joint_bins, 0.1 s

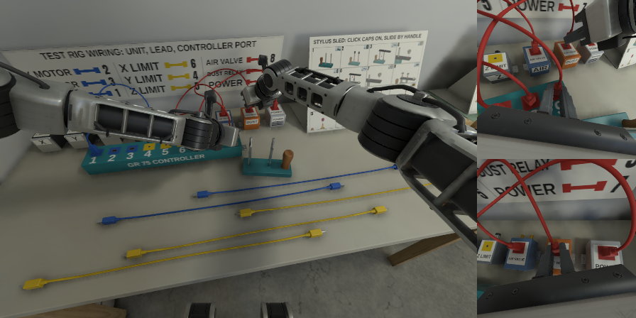R joints 77 7 -84 39 71 -43 12, 716 -44 81, 59 27 -76, 42 -91 0, 13. L joints 90 24 -117 97 25 -46 92, 573 28 74, 74 -28 -61, -35 -94 0, 13. Torso joints 366. Base. Head 0 48. Camera 119 0 458, 67 0 -74, 0 -100 0

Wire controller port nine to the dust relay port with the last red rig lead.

127 127 128 126 128 129 127 0 126 128 128 127 127 128 128 0 128 128 128 128 128 128
